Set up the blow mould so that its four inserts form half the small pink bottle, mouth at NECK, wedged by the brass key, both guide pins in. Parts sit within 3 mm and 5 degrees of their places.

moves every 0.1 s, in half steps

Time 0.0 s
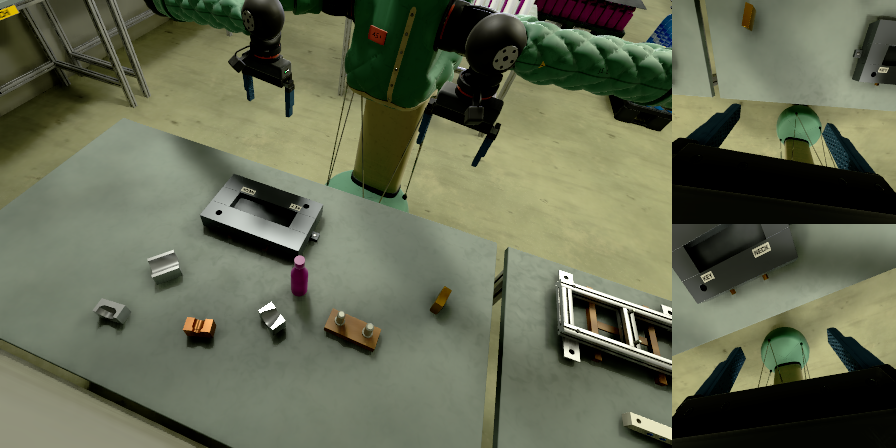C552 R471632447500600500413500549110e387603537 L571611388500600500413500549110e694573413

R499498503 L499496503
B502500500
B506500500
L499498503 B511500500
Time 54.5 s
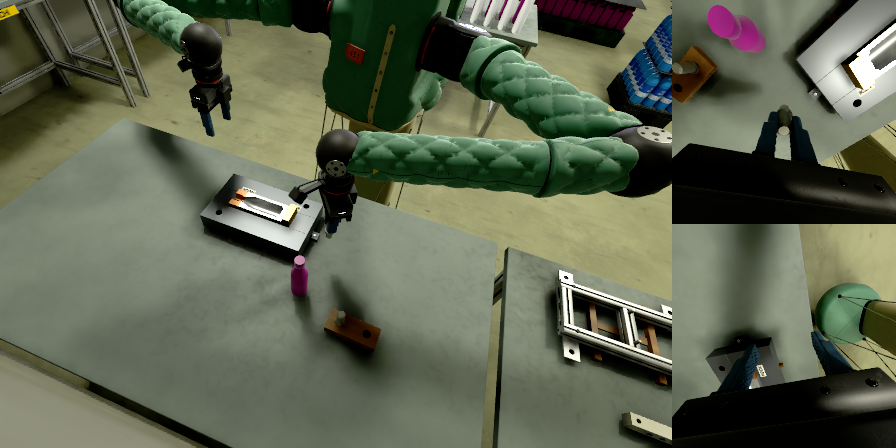C552 R436650446500600500535500594071e360608546 L512656372500600499474501596017e636583359

L450506617501484502500e417496482
L453512612501484502500e413498483
L460522594502486499500
L471530572502488499500
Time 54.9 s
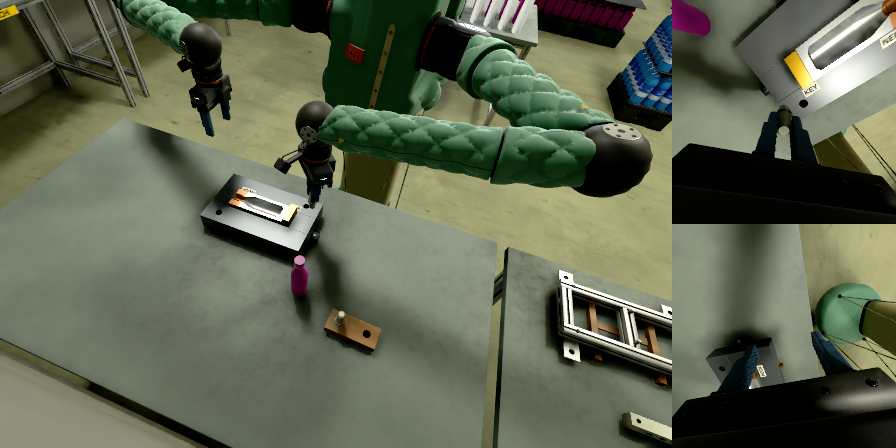C552 R436650446500600499535500594071e360608546 L502659396500600500462500593017e619581356

L482532546501492502500
L493528525
L500516511
hold
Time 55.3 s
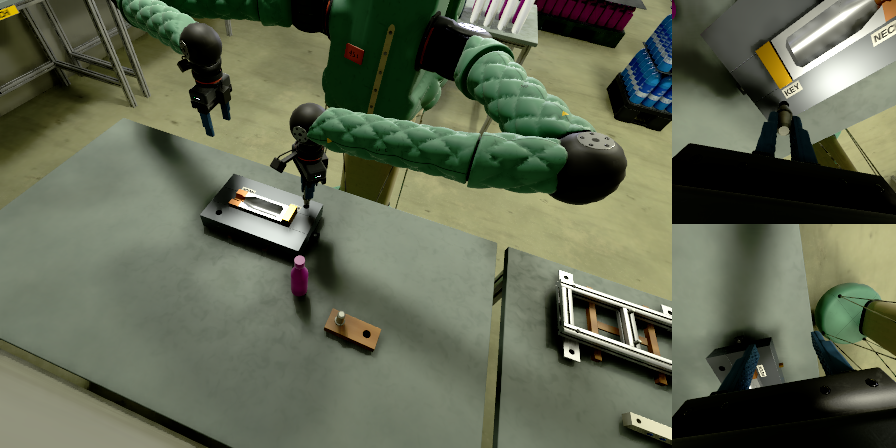C552 R436650446500600499535500594071e360608546 L499666403500600500459500591017e613585355

hold
hold
hold
hold
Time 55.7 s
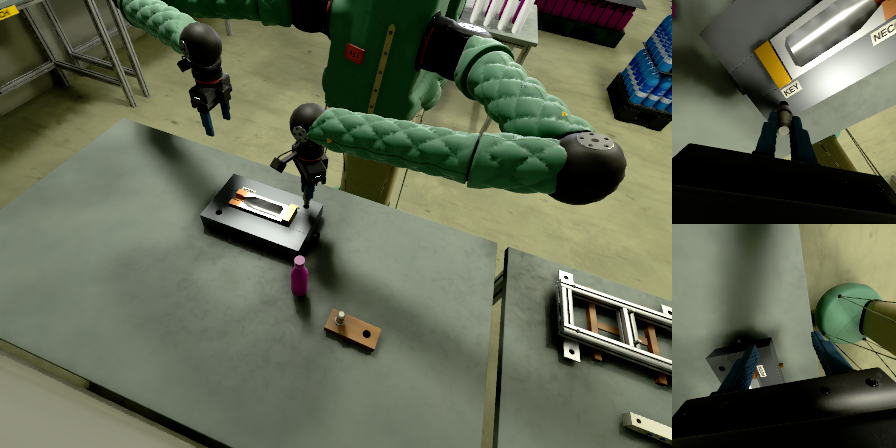C552 R436650446500600499535500594071e360608546 L499666403500600500459500591017e613585355

L504496498
hold
hold
hold
L503500501
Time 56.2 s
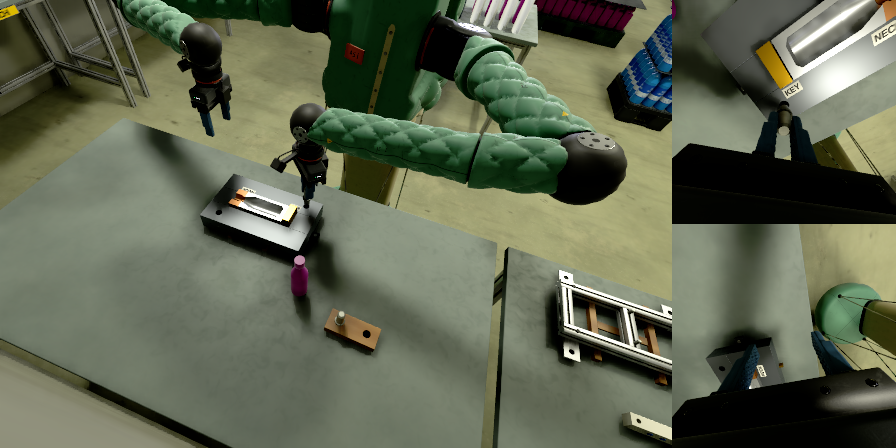C552 R436650446500600499535500594071e360608546 L499665402500600500459500591017e613585355

L503502501
L503506501
L503506501498500501500
L503506501
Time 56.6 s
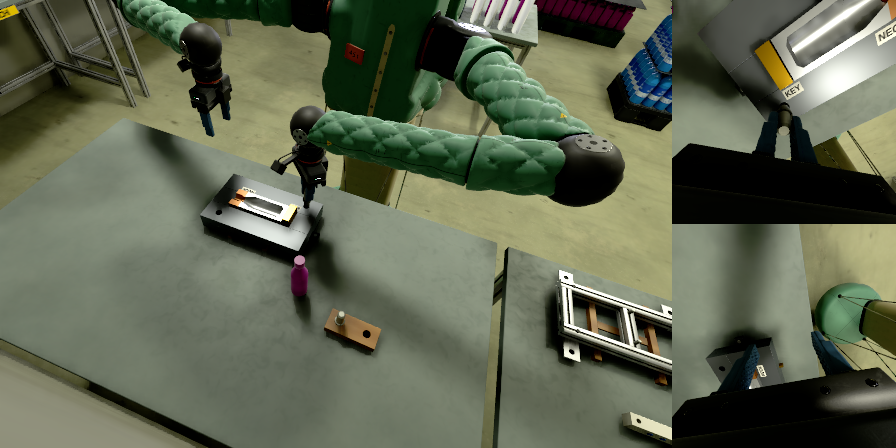C552 R436650446500600499535500594071e360608546 L499667402500600499459500591017e613586355

L501506502
L501506502
L503506501
L503508501
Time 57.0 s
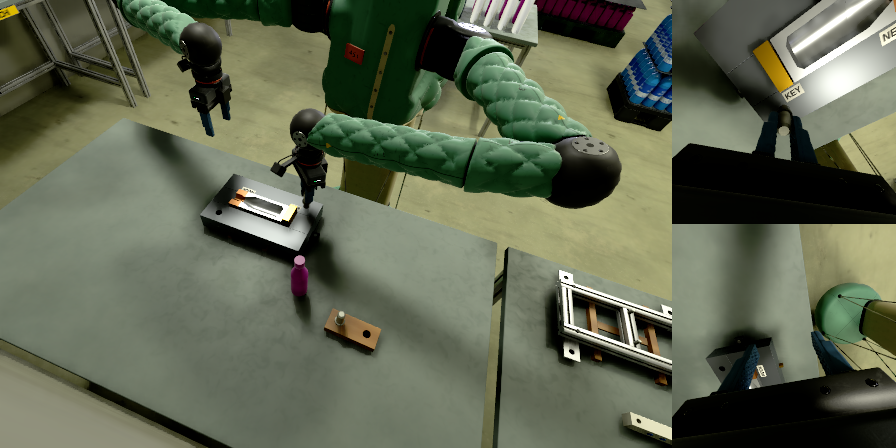C552 R436650446500600499535500594071e360608546 L499669402499600499459501591017e612587354

L503508501
L503506501e489506500
L503506501e489506500
L503506501e491508499
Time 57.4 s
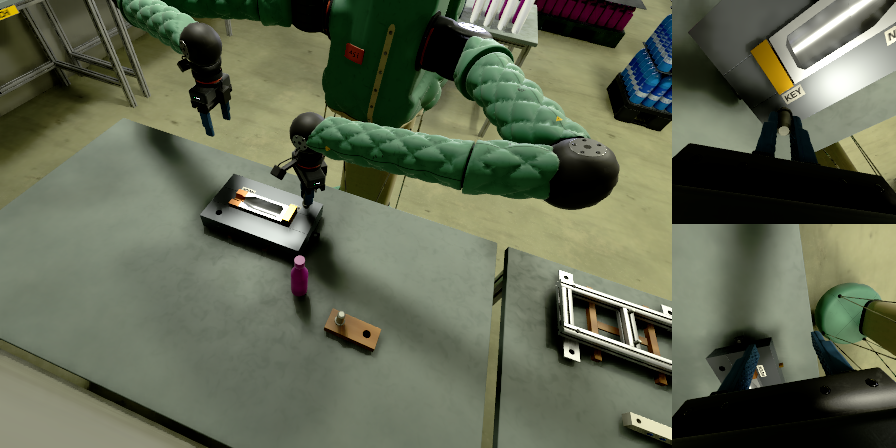C552 R436650446500600499535500594071e360608546 L499671402500600499459501591017e612587354

L503508501e491512499
L503508501e491512499
L504506500e497510499
L504502500
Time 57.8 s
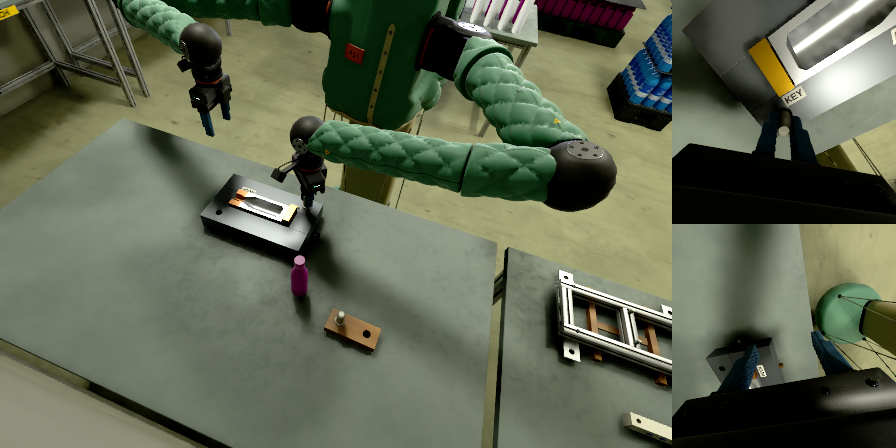C552 R436650446500600499535500594071e360608546 L499673402499600499459500591017e611588354

L503500501
hold
hold
L503500501500500500516
hold
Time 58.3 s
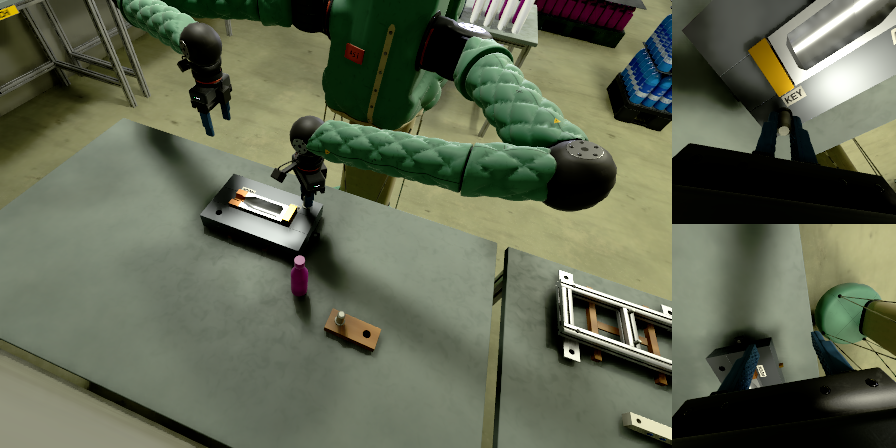C552 R436650446500600499535500594071e360608546 L499673402500600499459501591017e611588354

hold
L503498501
hold
hold
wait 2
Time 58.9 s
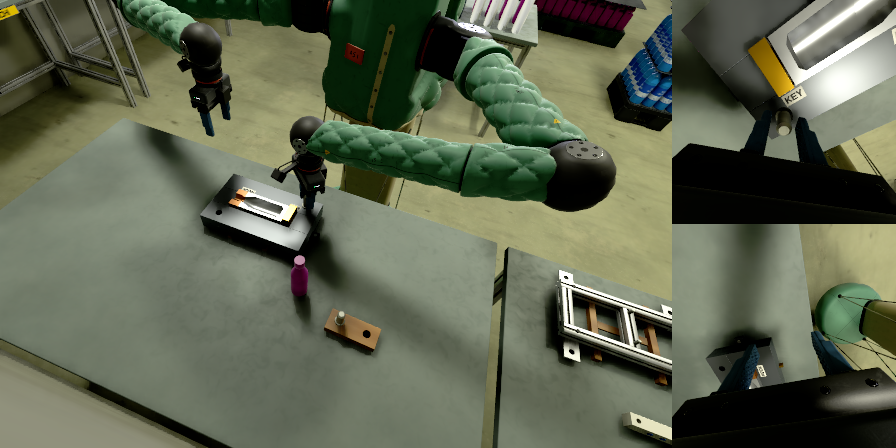C552 R436650446500600499535500594071e360608546 L499674402500600499459501591033e611588354

L503478501
L504458500
L505446491
L510440477500500500505
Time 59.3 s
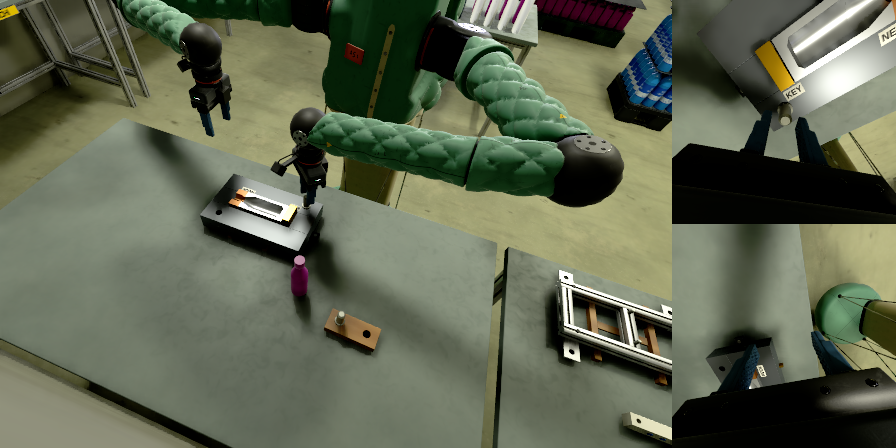C552 R436650446500600499535500594071e360608546 L499667402500600499459501591033e613585355

L520450442e540480508
L530466410e558490509
L536480386500502500500e562504509
L540488376e562512509
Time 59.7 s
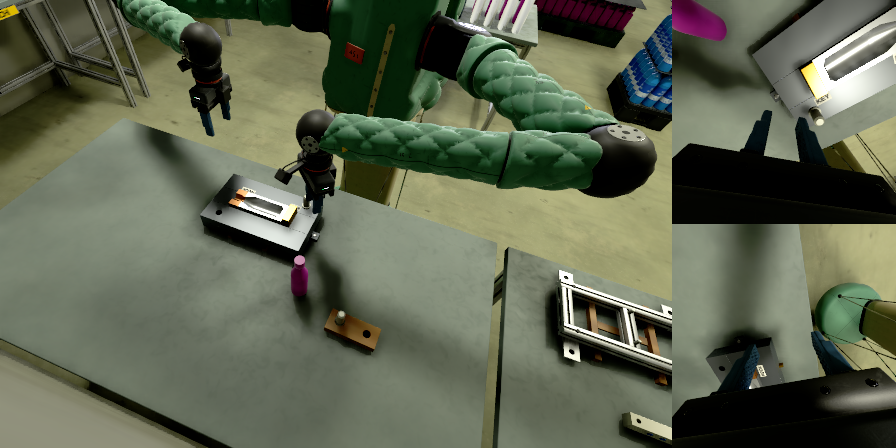C552 R436650446500600499535500594071e360608546 L504659384500600499460500592033e626582357

L539494374500502500500e553516509
L539496374e544518508
L538498375500502500500e533516506
L539500372e526516505
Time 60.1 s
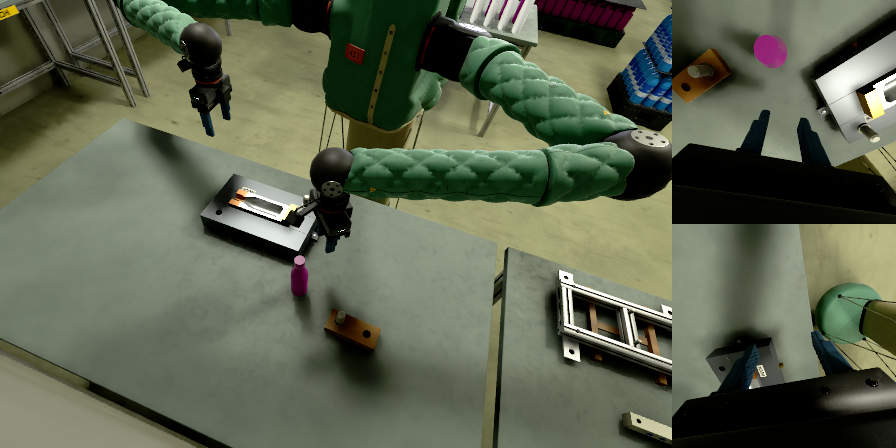C552 R436650446500600499535500594071e360608546 L512658356500600500461500592038e638585359

L539506374e512514502
L538512381
L532520398498502501500
L523530424
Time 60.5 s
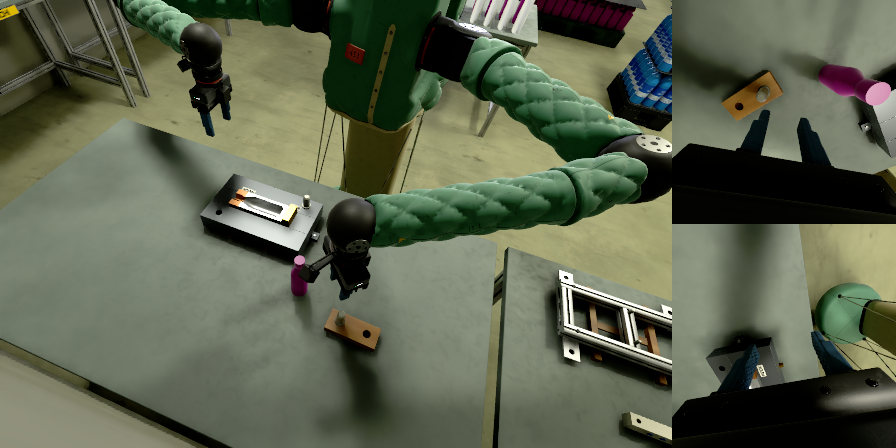C552 R436650446500600499535500594071e360608546 L520661331500600501462499592038e642588360

L515534451
L508528477
L504516494
hold
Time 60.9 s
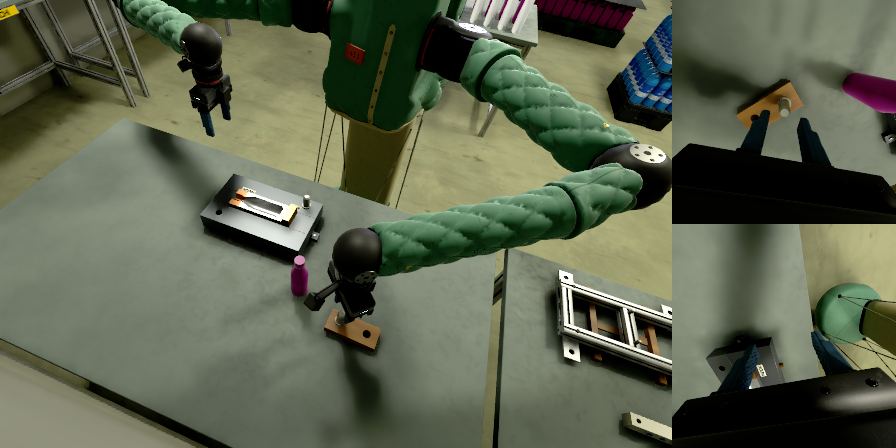C552 R436650446500600500535500594071e360608546 L522668323500600500462499593038e642591360

hold
hold
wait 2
L501496502
L499496503
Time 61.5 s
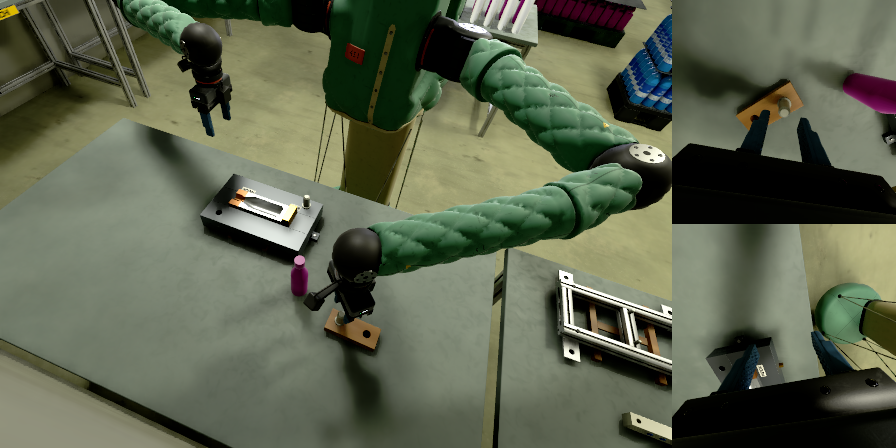C552 R436650446500600500535500594071e360608546 L522668323500600500462500593038e642591360

hold
hold
hold
L503514501e483506494
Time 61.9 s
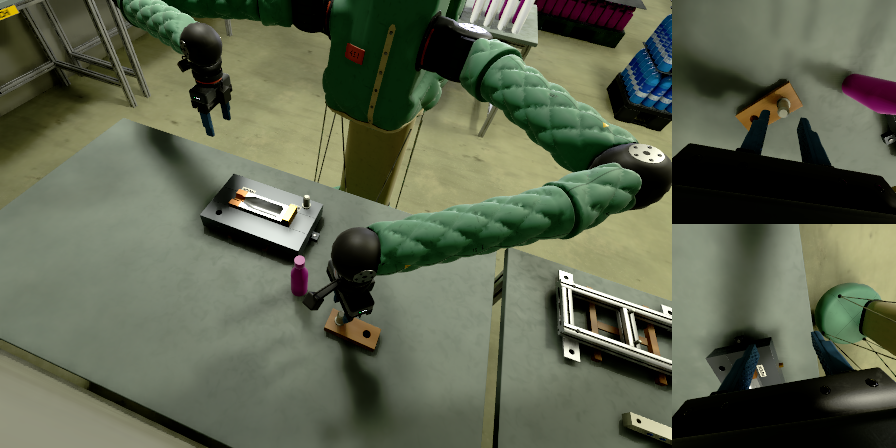C552 R436650446500600499535500594071e360608546 L521668324500600500462500593038e642591360

L503532501e480510493
L501542502
L503540501
L503528501
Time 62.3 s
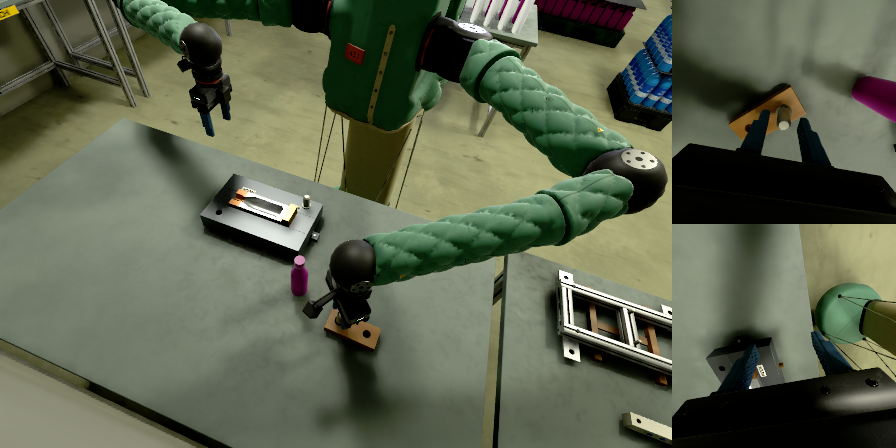C552 R436650446500600500535500594071e360608546 L522677323500600500462500593038e641594359

L501514502
hold
hold
hold
L503498501499502498462
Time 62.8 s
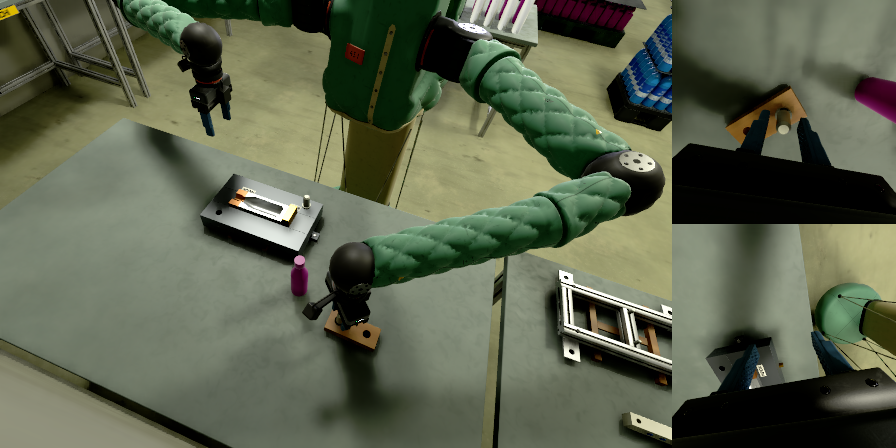C552 R436650446500600499535500594071e360608546 L521678324500600500462500593038e641595359

L503500501
L501500502500500500500
L501498502
hold
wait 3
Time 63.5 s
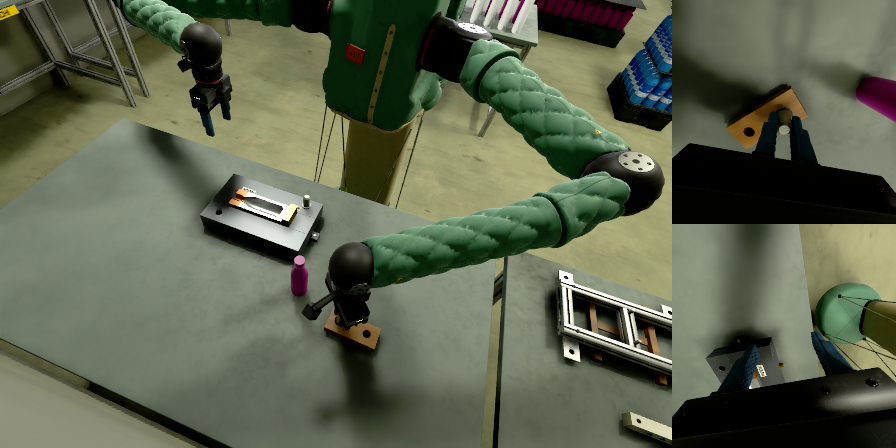C552 R436650446500600499535500594071e360608546 L522679323500600500463500593017e640595359

L501482502
L501462502
L493438503
L480424504e472472494
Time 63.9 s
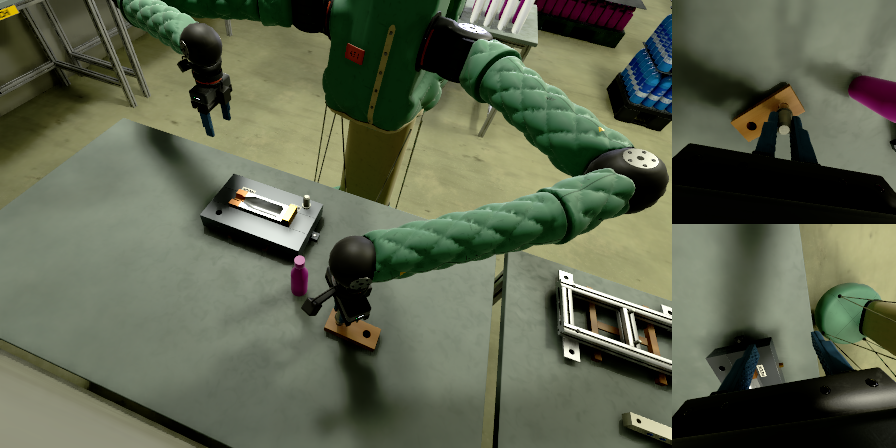C552 R436650446500600500535500594071e360608546 L521672324500600500463500593017e641593359

L450424510e448468489
L420436515500498500500e417474482
L397454522e397482479
L386468529e388492481
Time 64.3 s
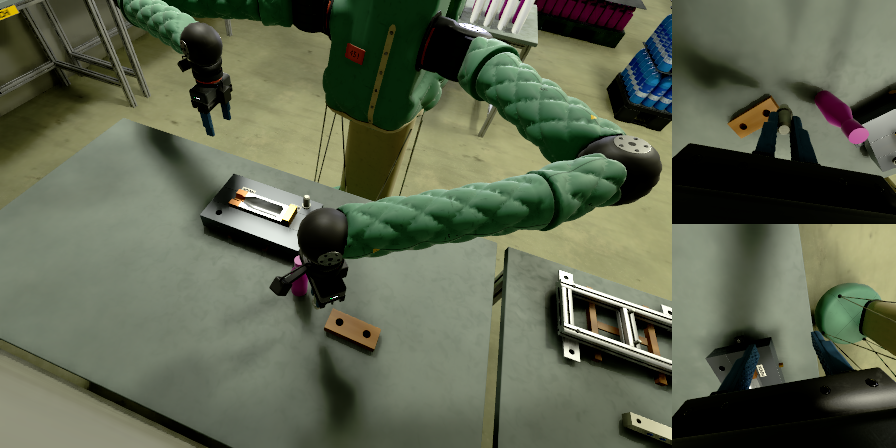C552 R436650446500600500535500594071e360608546 L505658326500600500462500592017e627586356

L387482540e388496485
L392486548e388496489
L394488558500498500500e389502493
L400490567e395506497
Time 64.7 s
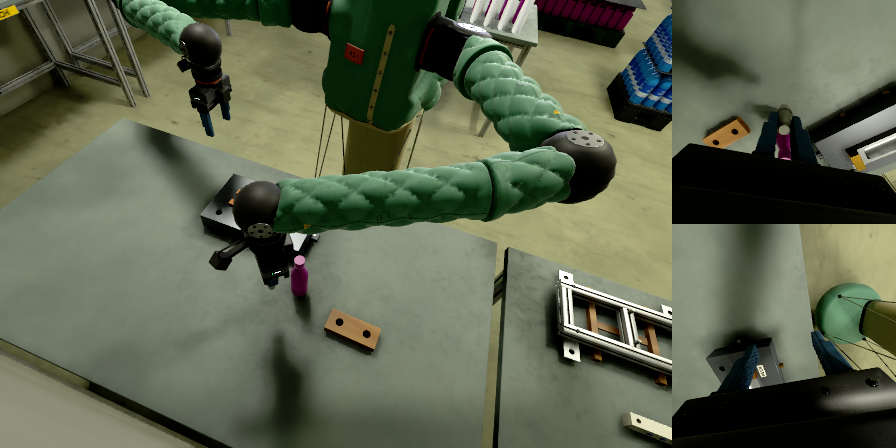C552 R436650446500600499535500594071e360608546 L481656336501600500461500592017e605583354

L405494575e401506501
L410496582499498503500e403502505
L419498589e412502507
L428500598e411504510
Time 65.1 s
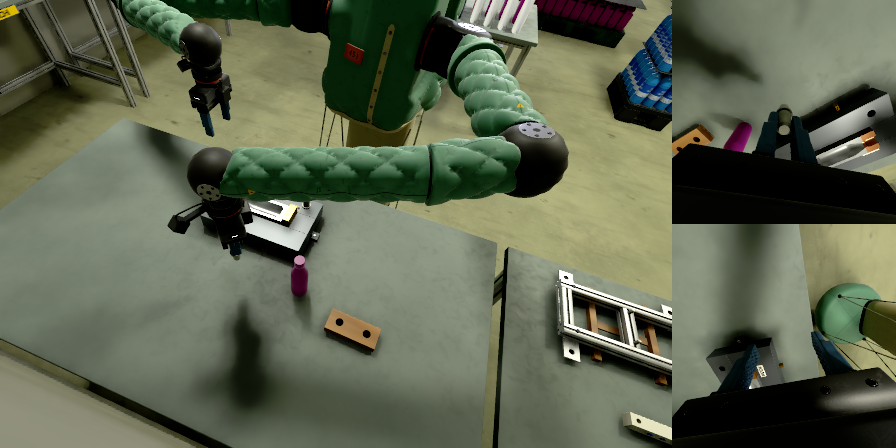C552 R436650446500600499535500594071e360608546 L460656354500600500460500592017e586582356

L438502603e418506512
L445504609e419506513
L456508609500498500500e430508513
L464514608e434510514
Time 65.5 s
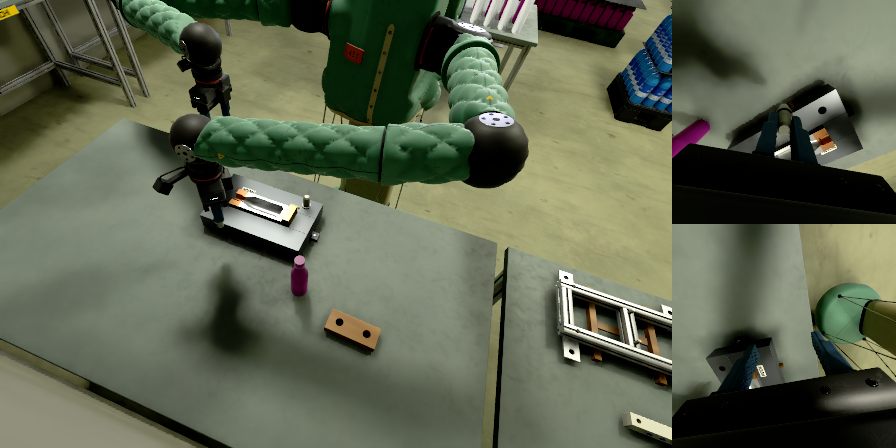C552 R436650446500600499535500594071e360608546 L448657377500600499459501591017e571581358

L475522588e444516512
L480528568
L488530544
L495524524
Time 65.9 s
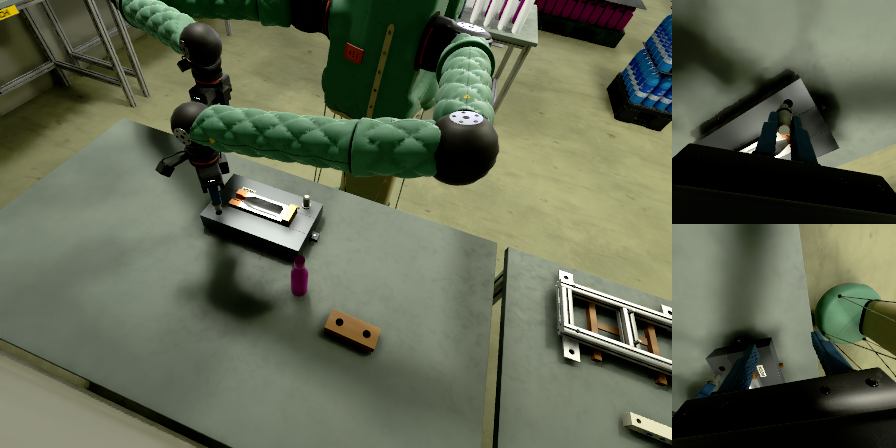C552 R436650446500600499535500594071e360608545 L442664392501600499459501591017e562584360

L499512509
hold
hold
hold
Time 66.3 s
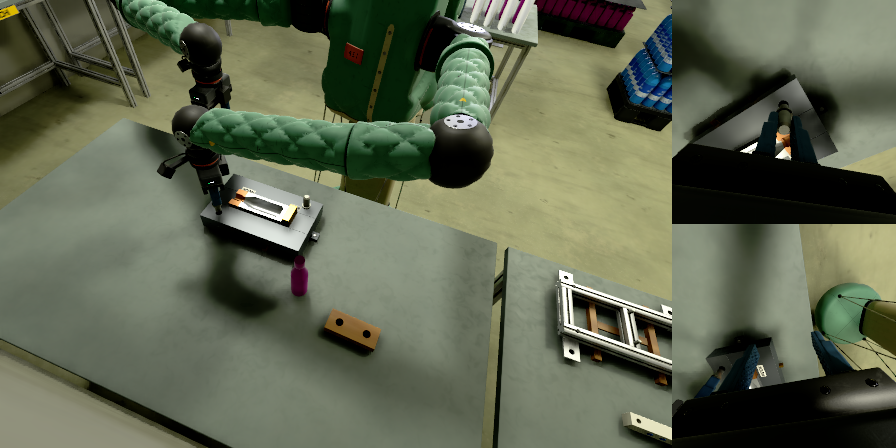C552 R436650446500600499535500594071e360608546 L442666393500600500459501591017e562585360

hold
L504496500
L506496500
hold
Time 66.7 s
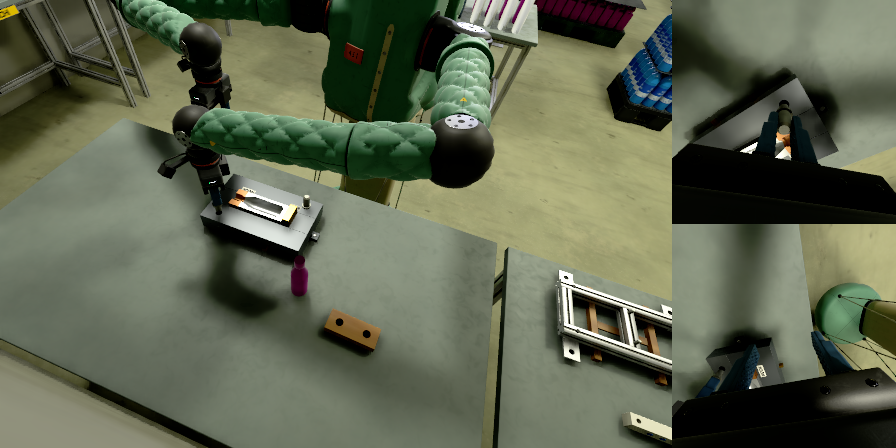C552 R436650446500600499535500594071e360608546 L442666393500600500459501591017e562585360

hold
hold
L502498499
L498502496
L498504496
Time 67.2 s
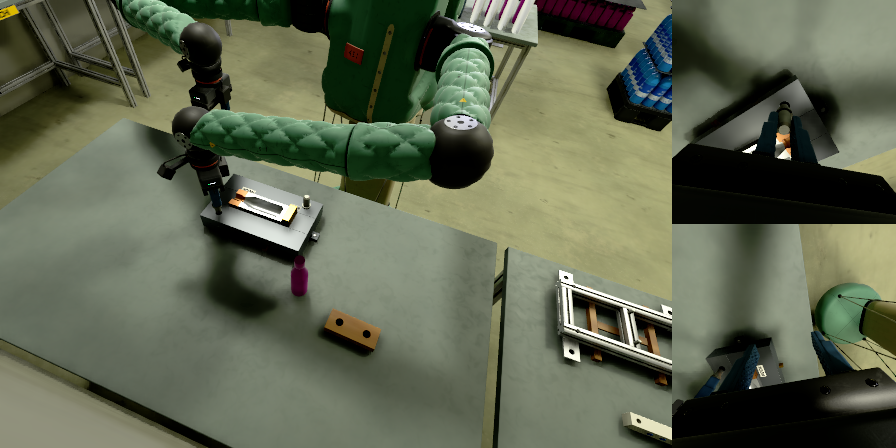C552 R436650446500600499535500594071e360608546 L442666393501600500459501591017e562585360

L501506497
L502506499
L503506501
L503506501
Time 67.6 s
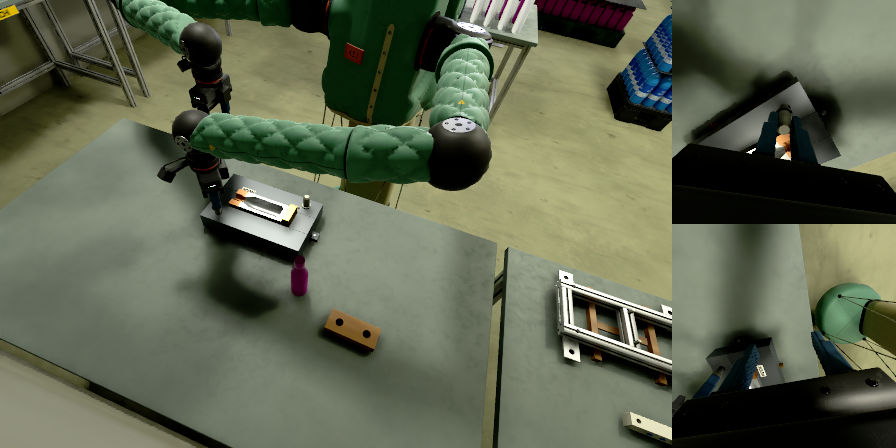C552 R436650446500600499535500594071e360608546 L442668392500600499459501591017e561586360

L503512501
L503516501
L503520501
L502498499500500500500
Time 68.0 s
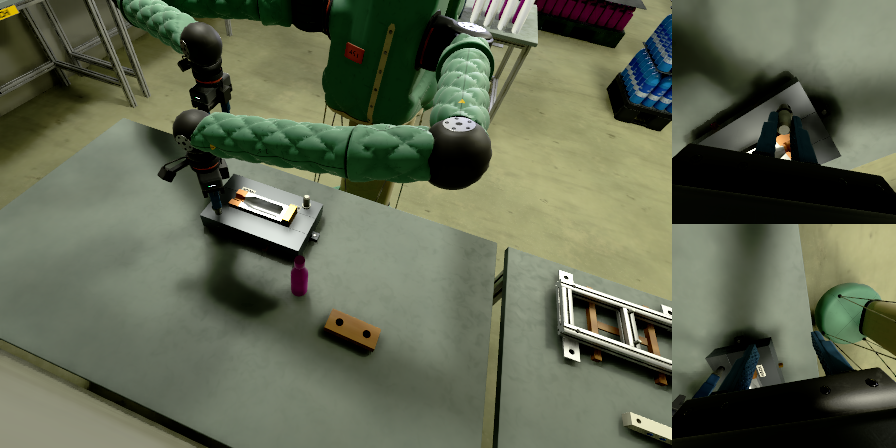C552 R436650446500600499535501594071e360608546 L442668392500600499459501591017e561587360

hold
hold
hold
hold
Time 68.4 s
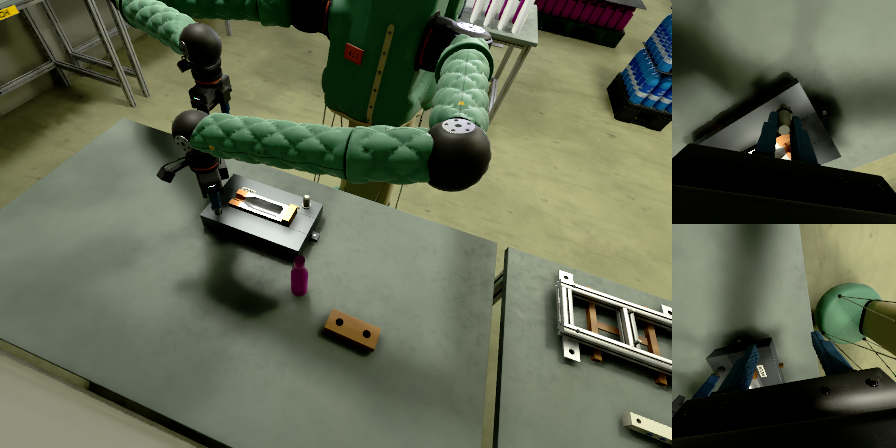C552 R436650446500600499535500594071e360608546 L442668392500600499459501591017e561587360

hold
L503496503502500499500
L503492503
L503490501
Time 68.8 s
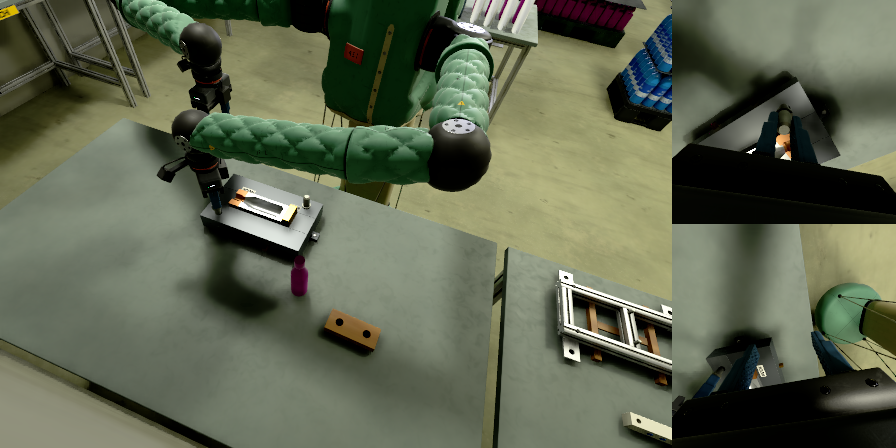C552 R436650446500600499535500594071e360608546 L442667392501600500459501591017e561587360

L503488501
hold
hold
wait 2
L503496503
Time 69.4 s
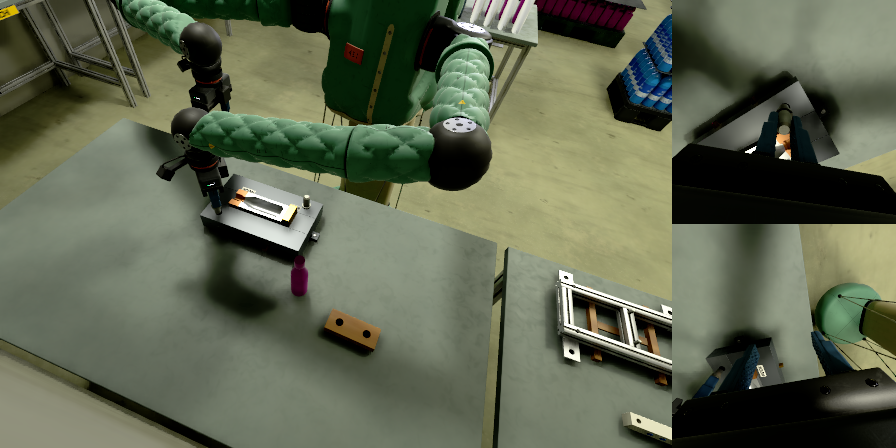C552 R436650446500600499535500594071e360608546 L442667392501600500459501591017e562586360

L504498505501500502500
L505502502
L504506500
L503508501
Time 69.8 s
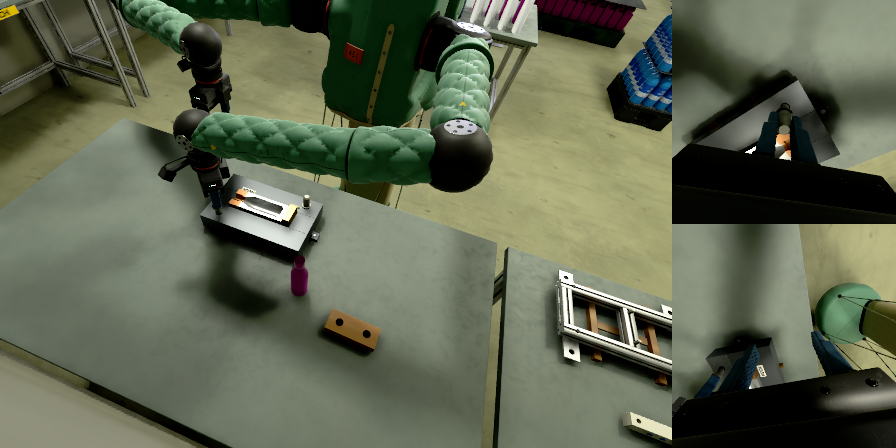C552 R436650446500600499535500594071e360608546 L442668393500600500459500591017e562587360

L503508501
L503508501
L503508501
L503508501
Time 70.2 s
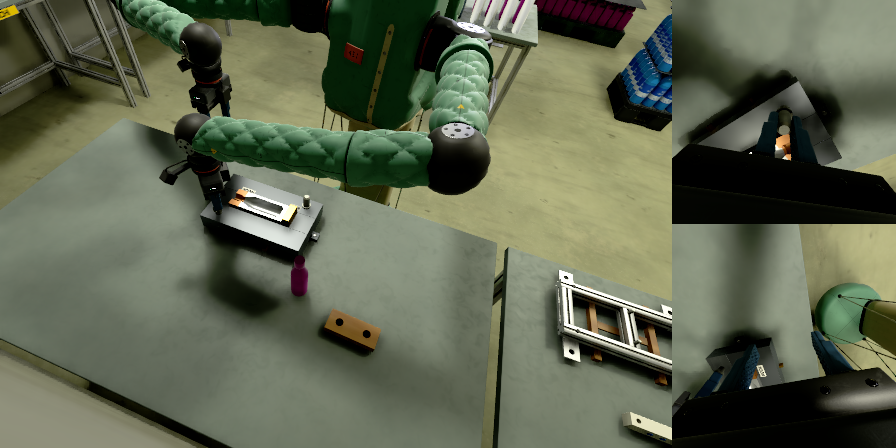C552 R436650446500600499535500594071e360608546 L442670393500600500459500591017e562589360

L503506501
L503506501
L503506501
L503506501
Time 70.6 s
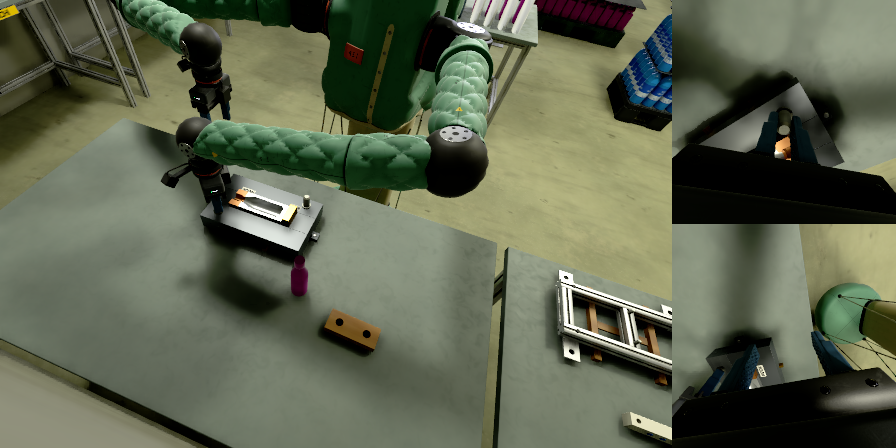C552 R436650446500600499535500594071e360608546 L442672393500600500459500591017e562590360

L503506501
L503502501
hold
hold
L503500501500500500516
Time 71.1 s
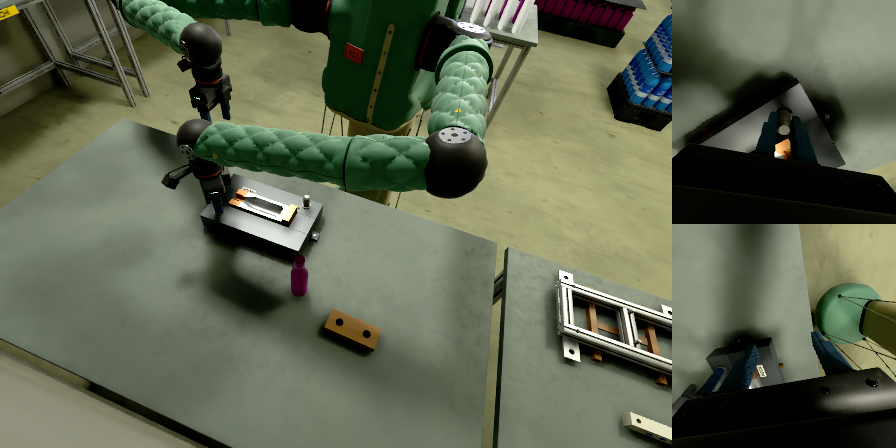C552 R436650446500600499535500594071e360608546 L442673393500600500459500591017e561591360

hold
L503498501
hold
hold
hold
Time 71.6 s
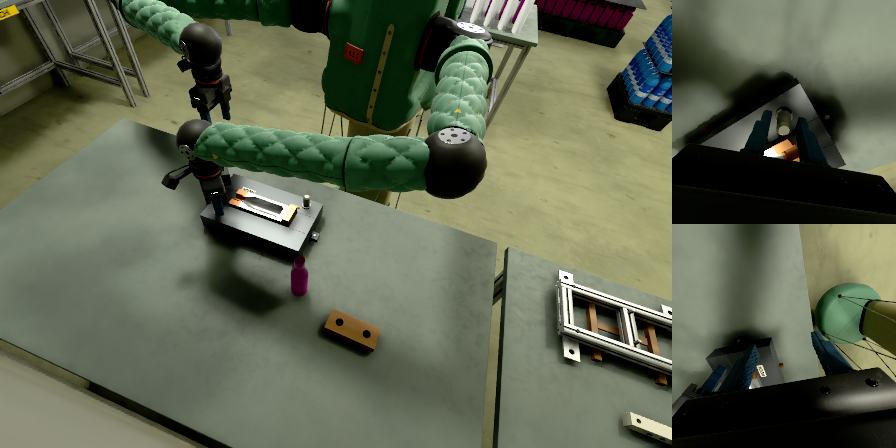C552 R436650446500600499535500594071e360608546 L442673393500600500459500591033e561591360

hold
L503482501e491492504
L502464499500500500521
L503440497
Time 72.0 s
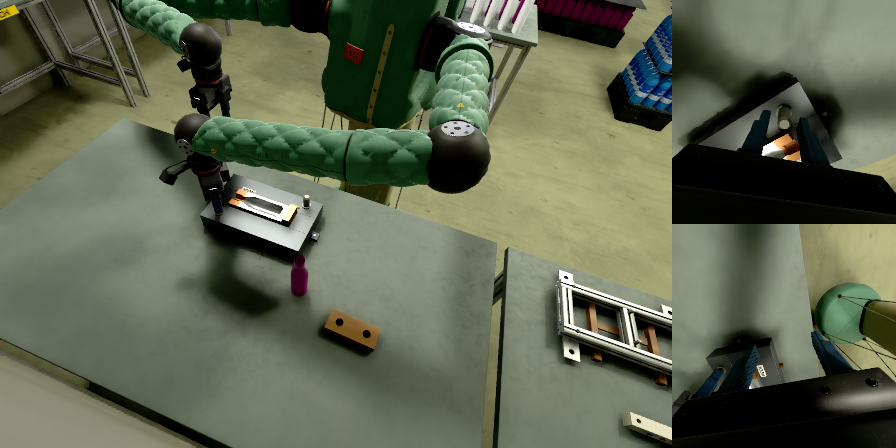C552 R436650446500600499535500594071e360608546 L442669393500600500459500591048e561588360

L504428490500500500540
L505428465500500500536
L505438442e511480500
L504442420
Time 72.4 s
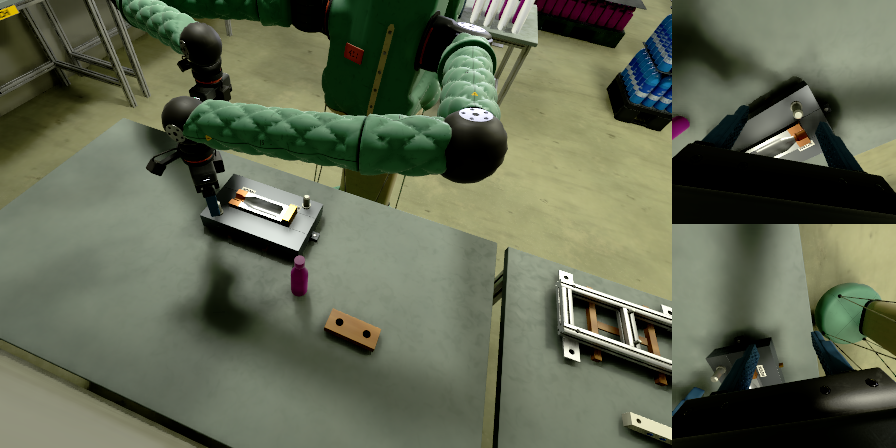C552 R436650446500600499535500594071e360608546 L442654383500600500459500591090e565581360

L503446412
L505456416
L504470431
L503482449e492504501
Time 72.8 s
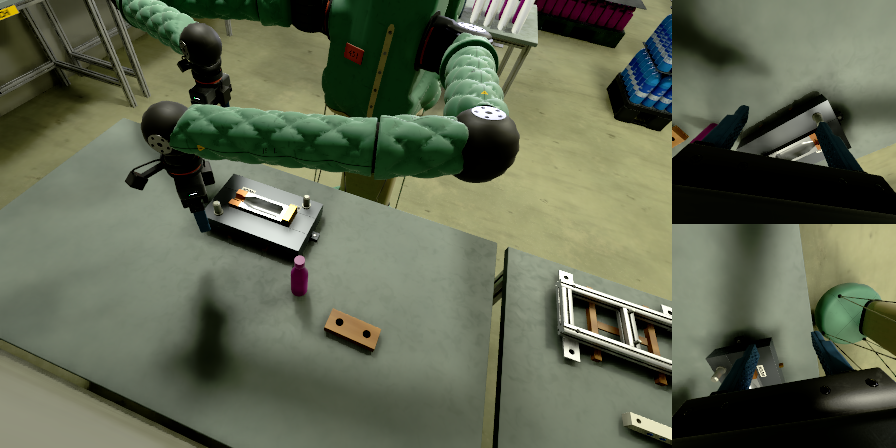C552 R436650446500600499535500594071e360608546 L442646366500600500459500591090e569579359

L503490464e490504502
L504496483
hold
hold
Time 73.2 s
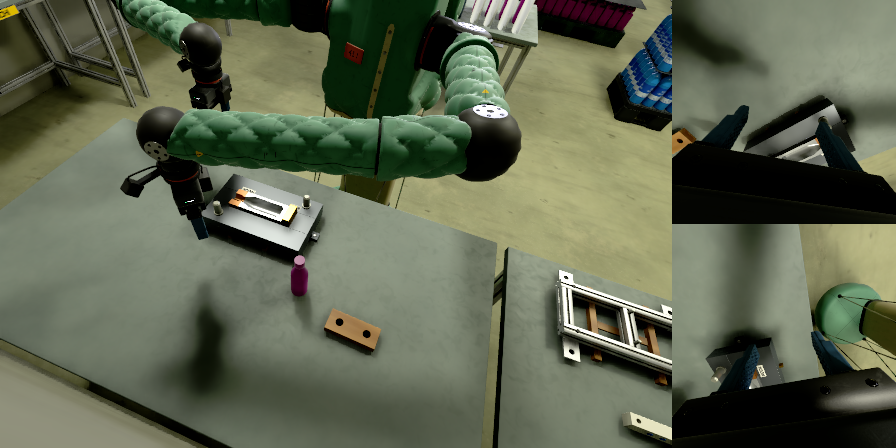C552 R436650446500600499535500594071e360608546 L443646363500600500459500591090e569579359

hold
hold
hold
hold
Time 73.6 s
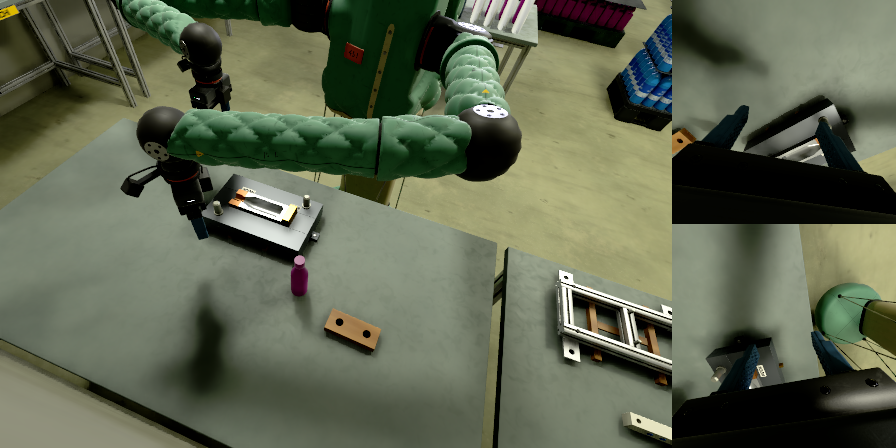C552 R436650446500600499535500594071e360608546 L443646363500600500459500591090e569579359

hold
